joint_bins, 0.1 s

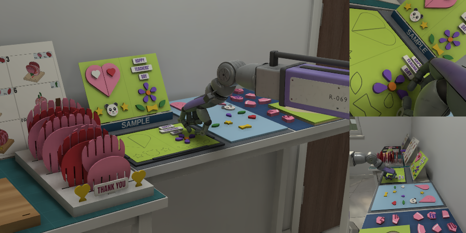R joints 6 87 60 4 -50 -7, 699 -39 6, 0 0 -100, 100 -1 0, 0, tips 17 34 104, 19 61 104, 7 33 75, -7 30 68, -17 31 60. Torso joints 546. Base. Camera -221 1232 601, 58 -75 -33, -78 -62 2

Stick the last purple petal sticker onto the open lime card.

133 130 131 138 125 111 20 128 126 130 128 130 128 127 130 130 128 128 130 128 128 128 128 128 128 128
